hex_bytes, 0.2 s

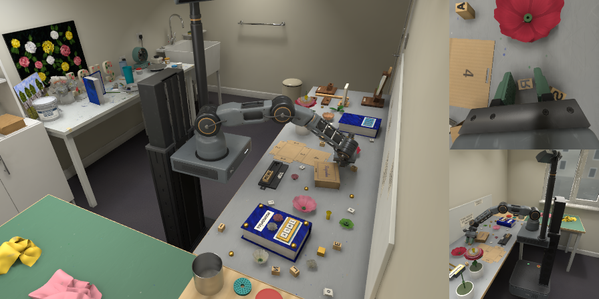R 539 843 1217, 23 75 62, 94 -1 -33, 36. Base. Camera 1677, -3 53 85, 100 5 0

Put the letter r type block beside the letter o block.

7F48058098008008009E0800800800
